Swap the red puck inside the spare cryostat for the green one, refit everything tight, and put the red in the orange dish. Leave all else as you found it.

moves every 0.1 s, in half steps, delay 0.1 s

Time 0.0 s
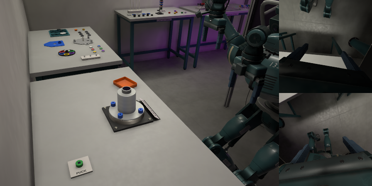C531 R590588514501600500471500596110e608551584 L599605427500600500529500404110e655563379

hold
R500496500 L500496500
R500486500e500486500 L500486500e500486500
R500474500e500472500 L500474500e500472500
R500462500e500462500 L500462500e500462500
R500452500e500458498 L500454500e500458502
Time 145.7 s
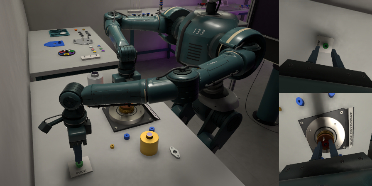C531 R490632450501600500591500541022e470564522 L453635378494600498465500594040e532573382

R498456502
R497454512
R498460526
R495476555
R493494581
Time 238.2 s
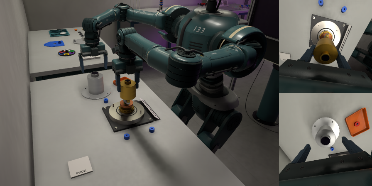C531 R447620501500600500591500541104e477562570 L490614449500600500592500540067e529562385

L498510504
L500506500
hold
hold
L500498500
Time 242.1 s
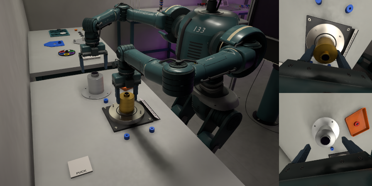C531 R448621501500600500591500541104e477563570 L490630450500600500592500540067e529571385

R500538498
R498548498
R498552500
R498546500
R500534500
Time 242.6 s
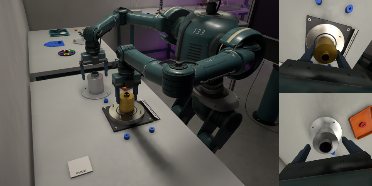C531 R448631501501600500591500541104e477567570 L490630450500600500592500540067e529571385

R500520500
R500508500
hold
hold
R498500500500500502460
R498500500500500502460
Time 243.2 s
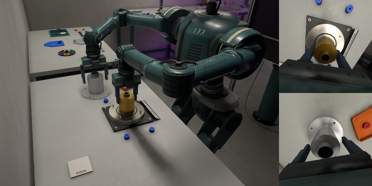C531 R448635501500600500591500541104e477569569 L490630450500600500592500540067e529571385

R500500498500500500460
R500500498500500498460
R500500500500500500460
R498500500500500500490
R498500500500500500490
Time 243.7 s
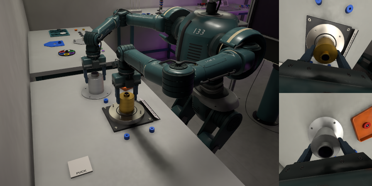C531 R448635501500600500591500541080e477569569 L490630450500600500592500540067e529571385

R500500500500500500490
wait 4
L500500500
hold
hold
hold
L500500500500500500515
hold
hold
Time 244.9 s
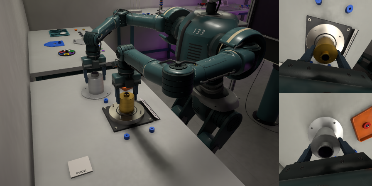C531 R448635501500600500591500541080e477569569 L490630450500600500592500540067e529571386

hold
R500498500 L500498500
R500490498 L500492500
R503478494 L500476500
R513458483 L502454500
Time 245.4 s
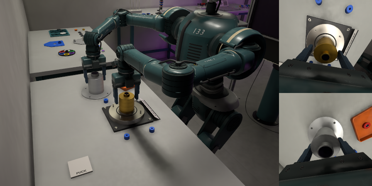C531 R448634501501600500591499541080e477568569 L490629450500600500592500540082e529570385

R527442469 L506440495500494500500
R540432454 L515442487502480502500
R547430444 L530456473506460503460
R553430437 L550476453509434507460
R556430435 L567492438511414511460
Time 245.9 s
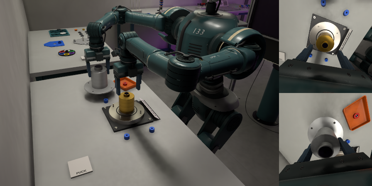C531 R457619490500600500591500541080e474562562 L494616446498600503581500558076e536564377

R556432435 L574508431511402513461
R556436435e489462439 L569524436507396515500
R556446433e492460434 L557550445503394516500
R558460429 L544568454501398516500
R564478424 L535578461499406516500
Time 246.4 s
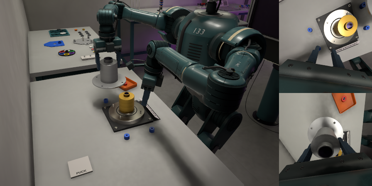C531 R470604474500600500591500541080e471555549 L510621431482598501512501599036e554567362

R565490422 L526570472497424512500
R562498424 L517548482497448508500
R554502435 L509526491498472504500e496514504
R540508452 L504510496498488502500e496502502
R526512472 Le498500500
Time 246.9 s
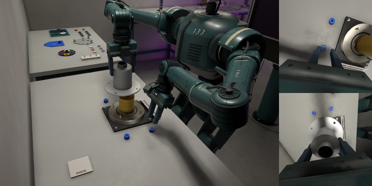C531 R488602452500600500591500541080e471551524 L516636424475596487452500588033e557577361

R511510487500500500500
R502506498
hold
hold
hold
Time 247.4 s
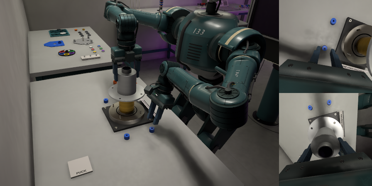C531 R490604450500600500591500541080e471552522 L516636424475596486452500588033e557577361

R500498500
hold
hold
L502500500
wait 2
R500500500
R502506500
R502518500
R502528500
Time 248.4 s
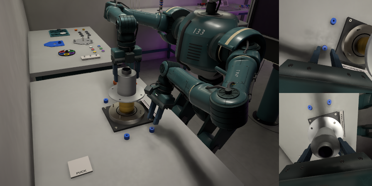C531 R490606450500600500591500541080e471552522 L516636424475596486452500588033e557577361

R500540500
R500546500
R500548500
R500540500
R500528500
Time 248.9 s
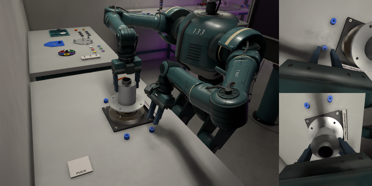C531 R490618450500600500591500541080e470558522 L516636424475596486452500588033e557577361

R500516500
R500508500
hold
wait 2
R500498500
R500502502
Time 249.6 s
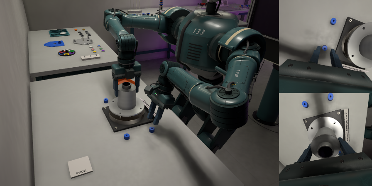C531 R490622450500600500591500541080e470561522 L516636424475596486452500588033e557577361

R500506502
R500508500
R502508500
R502508500
R500508500
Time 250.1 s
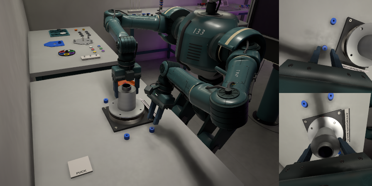C531 R490624450500600500591500541080e470562522 L516636424475596486452500588033e557577361

R500508500
R500508500
R500508500
R500506500
hold
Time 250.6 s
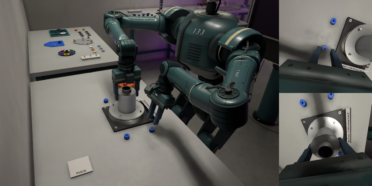C531 R490627450500600500591500541080e470564522 L516636424475596486452500588033e557577361

hold
R500496500
hold
hold
hold
R500500500500500500516
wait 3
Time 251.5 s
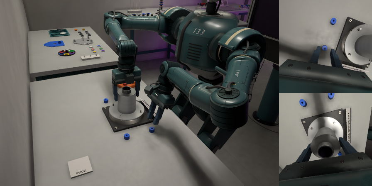C531 R490627450500600500591500541090e470564522 L516636424474596486452500588033e557577361

R500498500
R500490500
R500474500
R500454502
R500442504500498500500
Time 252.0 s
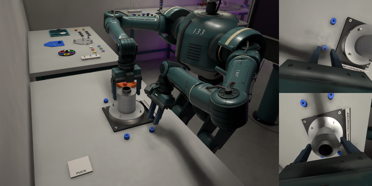C531 R490625450500600500591500541096e470562522 L516636424475596486452500588033e557577361

R496438504500494500500
R485442513498482498500
R465460531494460497500
R448480549491440493460
R435498560491422491460
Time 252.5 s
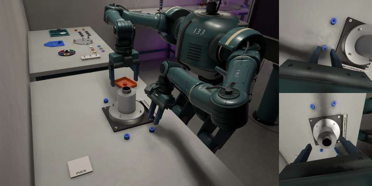C531 R486610453501600498584500555096e470557528 L516636423474596486452500588033e557577361

R431514564491410489460
R437536560493408487460
R448558551495408486460
R458580542497406486465e499540512
R469588535501410486500
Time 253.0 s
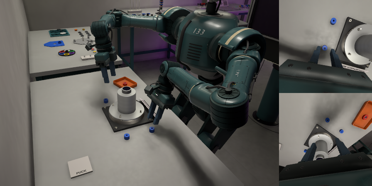C531 R470617469517599497520500598059e469567545 L516636424474596486452500588033e557577361

R476586528503418488500
R482572522503432490500
R487546515503456494500
R493524509502476498500
hold
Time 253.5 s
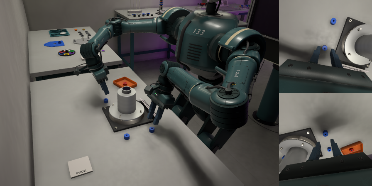C531 R464637476525596513454500589033e469576541 L516636424474596486452500588033e557577361

R500502500500496500500
hold
hold
hold
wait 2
R498514500 L500514500
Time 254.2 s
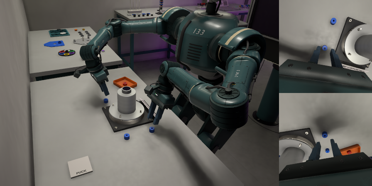C531 R464638476525596514451500587033e469576541 L516636424475596486452500588033e557577361

R498530500 L500528500
R500544500 L500542500
R500548500 L500548500
R498538500 L500538500
R498522498 L500522500
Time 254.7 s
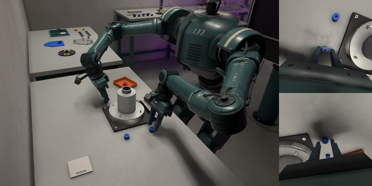C531 R464647477525596514451500587033e469580540 L516645424475596486452500588033e557582362

R500508500
hold
R500500500
R500500500500502500467 L500500500500500498467
hold
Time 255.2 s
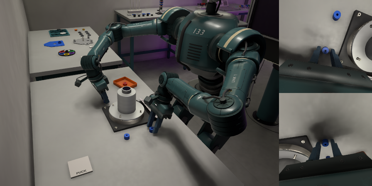C531 R463649476525596514451500587033e470582540 L516647424475596486452500588029e558583362

R500500500500500500500
L500500500
hold
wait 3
R500490498 L500490502
R502474496 L499476506
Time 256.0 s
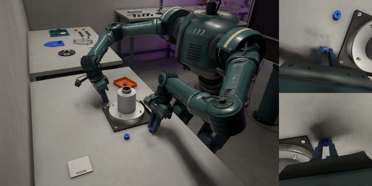C531 R463649476525596514451500587020e470581540 L516647424475596486452501588020e557583362

R505452488 L493454517e480474504
R508438475 L491440529e463466515
R516438454 L484442548500500500500
R523448438 L477454562
R528472431 L470474565
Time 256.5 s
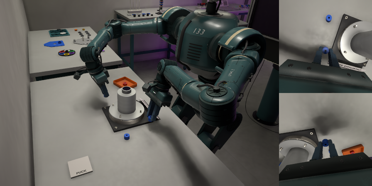C531 R465636471525596514451500587020e469576536 L514635430475596486452500588020e550577366

R534492435 L463490561
R534510455 L464504543
R530516473 L470512525
R519516488 L483514512
R510510495 L492510505
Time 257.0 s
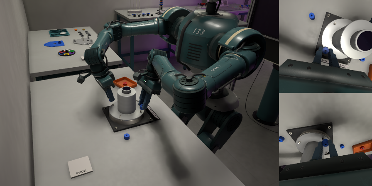C531 R473634457525596514451500587020e470576523 L506633443475596486452501588020e536578377

R504506498
R500502500 L500502500
hold
hold
hold
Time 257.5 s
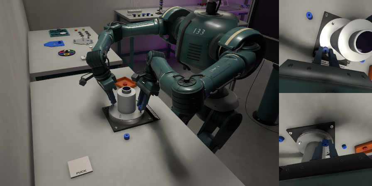C531 R475636456525596514451500587020e470577523 L505634444475596486452500588020e535579378

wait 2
R500504500 L498502500
R502508500 L498506500
R502512500 L500512500
R500512500 L500514500
R500512500 L500512500
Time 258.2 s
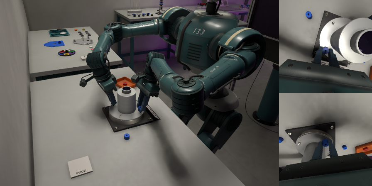C531 R475638456525596514451500587020e470578523 L505636444475596486452500588020e536580378

R500512500500508500500 L500510500500508500500
R500506500500548500500 L500506500502548500500e520486476
R500502502500590498500 L500504500502592500500
R500502502500610498500e495502561 L500504500500612500500
R500502502500614498500 L500504500500616500500
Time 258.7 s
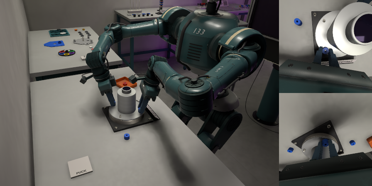C531 R475639456528596499504500600020e469579531 L505637444472596501505500600020e542576371

R500502502500614498500 L500504500500614500500
R498502502500608498500 L500504498500608500500e526468480
R498502502500606498500 L500504498500606500500
R498502502500604498500 L500504498500604500500
R498502502500582498500 L500502498500580500500
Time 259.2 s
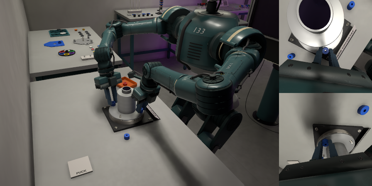C531 R475639456514596475587501550020e470579544 L505637444486596525587500549020e549571366

R498502502502542500500 L498502496500542502500
R498502502502514500500
hold
hold
L500500500500500500500
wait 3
R498502502502500500506 L500502498500500500505
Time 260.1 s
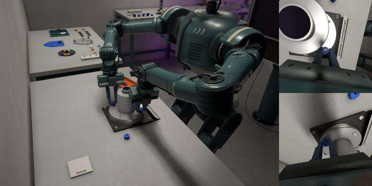C531 R475639456509596472594500533020e470579546 L505637444491596528595500532020e549571366

R498502500502492500510 L500502498500492500510
R500502500502458500508 L500502498498458500508
R500500498500420500500 L500502500498422500500e500512500
R500500500500402500500 L500500500500402500500
R500500500500398502500 L500500500500398500500
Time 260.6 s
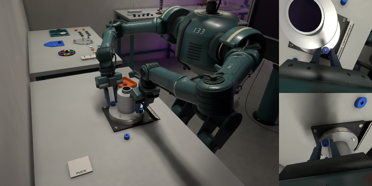C531 R475639456517596477580500560028e470579543 L505638444483596523581500559028e549572366

R502498500500392502500 L498498500500392500500
R502500500500388500500 L500500500500388500500
R500500500500386500500 L500500500500386500500
R500500500500386500500e505486439 L500502500500384500500e452524548
R500500500500410500496 L500500500500408500496
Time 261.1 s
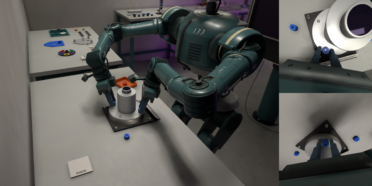C531 R475639456528596505481500598028e470579525 L505638444472596495482500598028e538579375

R500500500500454502500 L500500502500454500500
R500502500500510502472 L500502502500510500476
R500500500500568500500 L500500500500568500500
R500500500498604498500 L500500500500606500500
R500500500498616500500 L500500500500616500500e546468454
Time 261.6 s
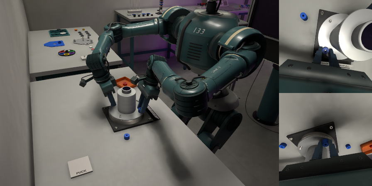C531 R475639456527596508473500596021e470578526 L505638444472596492474500597021e538579375

R498500500500614500500 L500500500500614500500
R498500500500610498500 L500500500500610500500e534470471
R498500500500606498500 L500500500500606500500
R498500500500604500500 L500500500500604500500e513478489
R498500502500596500505 L500500500502596500505
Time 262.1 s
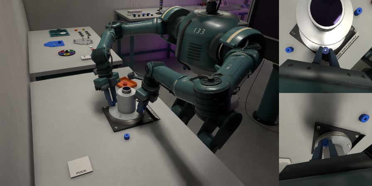C531 R475639456521596480569500573020e470580541 L505638444479596520569500572021e548572366

R498500502500562498500 L500500498502562500500
R498500502500520498510 L498500498500520500510
R498500500502466500507 L498500498498464500507
R500500500502422500500 L500500500498422500500e500514502
R502500500500400500500 L502500500498402500500
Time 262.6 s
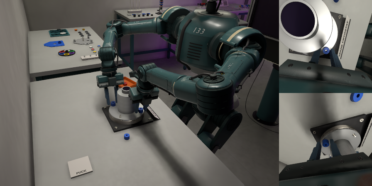C531 R475639456515596475586500551028e470579543 L505638444486596525586500551031e549572366

R502500500500396500500 L500500500500396500500
R502500500500392502500 L498500502500392500500
R500500498500388502500 L500500500500388500500e459518536
R500500500500384500500 L500500500498384500500
R500500500500384500500 L500500500498384500500
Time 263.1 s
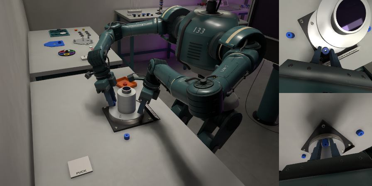C531 R475639456528596496514500599028e469579532 L505638444472596504515500599028e543576370

R500500500500408500497 L500500500500408500497
R500502500500452502500 L500500500500452500500
R500500500500512502475 L500500500500510500475e502488496
R500500500500568500500 L500500500500568500500
R500500500498604498500e493498555 L500500500502604500500
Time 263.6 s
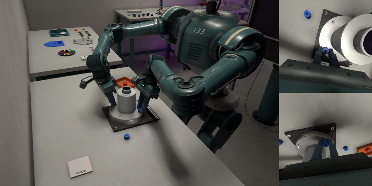C531 R475640456526596511464499593021e470579526 L505638444473596490465500594021e538578375

R500498500500614500500 L500500500502616500500
R500498500500614500500 L500500500500614500500e543478462
R500498500500608498500 L500500500500608502500e532464473
R500498500500606498500 L500500500502606502500
R500498500500604498500 L500500498500604500500
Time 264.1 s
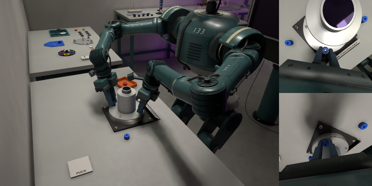C531 R475640456522596483562500579021e469578541 L505638444478596518563500578021e548571366

R500498500500594498504 L500500498500594500504
R500498500500560498500 L500500498500560502500
R500498500500518500510 L500500498500518502510
R500498500500466500507 L500500498500466500507
R498500502500424500500 L500500500500422498500
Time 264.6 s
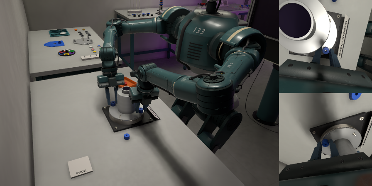C531 R475639456510596473593500536030e470577545 L505638444490596527594500534030e549570366

R500502500500402500500 L500500500498402500500
R502502500500396500500 L500500502498398500500
R502500500500390500500 L500500500500392500500
R500500500500388502500 L498500500500388500500
R500500500500386502500 L500500500500384500500
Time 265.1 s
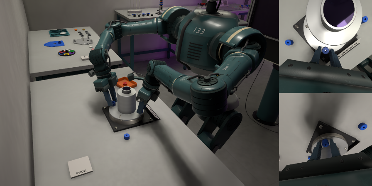C531 R475639456527596490534500594028e469579536 L505638444473596510535500594028e545574368

R500500500500384502500 L500500500500382500500e452524548
R500500500500410500496 L500500500500410500497
R500500500500452500500 L500500502500450500500
R500502500500510500473 L500500500500510500475
R500500500500568500500 L500502500500568500500
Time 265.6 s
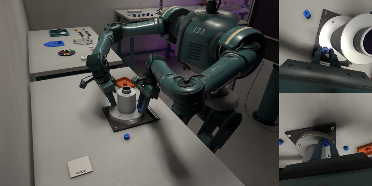C531 R475639456526596513453500589021e470578523 L505638444475596487454500589021e536579377

R500500500500604500500 L500502500500604500500e540474456
R500500500500616500500 L500502500500616500500
R500500500500614498500 L500502500502614500500
R500500500500610498500 L500502500502610500500e535466469
R500500500500606498500 L500500500502606500500
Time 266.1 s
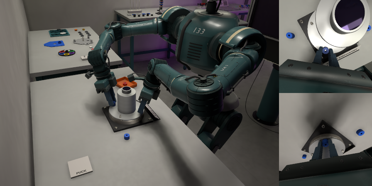C531 R475639456526596490536500593020e469579536 L505638444474596510536500593020e545574368

R500500500500602498500e502490542 L500500500500604500500
R500500500500594498505 L500500498500596502505
R500500500500562500500 L500500498500562502500
R500500500500526500500 L498500498500526502500
hold
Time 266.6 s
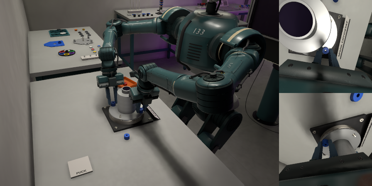C531 R475639456510596473593500536020e470578545 L505638444490596527594500535020e548570366

R500500500500502500500
hold
hold
hold
hold
R500500500500458500510 L500500500500458500510
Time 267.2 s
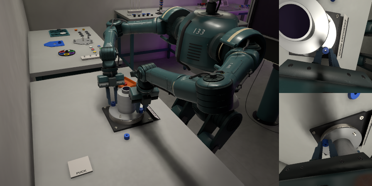C531 R475639456509596473594500533020e470578545 L505638444491596527595500532020e548570366

R500500500500416500508 L500500500498416500508
R500500500500400500500 L500500500498400500500
R500500500500396500500 L500500500500396500500
R500500500500392502500 L500500500500392500500
R500500498500388502500 L500500500500388500500
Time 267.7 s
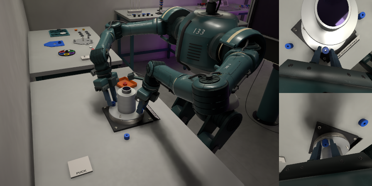C531 R475640456527596491534500594028e469579535 L505638444473596510535500594028e545573369

R500500500500386500500 L500500500500386500500
R500500500500384500500 L500500500500384500500
R500500500500410502496 L500500500500408500496
R500500500500452500500 L500500500500452500500
R500502500500510500475 L500502500500510500475e502488498
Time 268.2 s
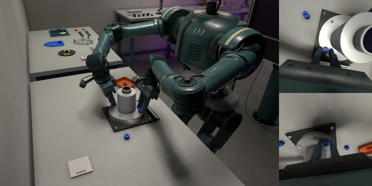C531 R475639456525596513454500589024e470578523 L505638444474596487455500589024e536579377

R500502500500568500500 L500502500500568500500
R500502500498604500500 L500502500500604500500
R500502500500616500500 L500502500500616500500
R500502500500612498500e498496562 L500502500500612500500
R500500500500608498500 L500502500502608500500e532468475
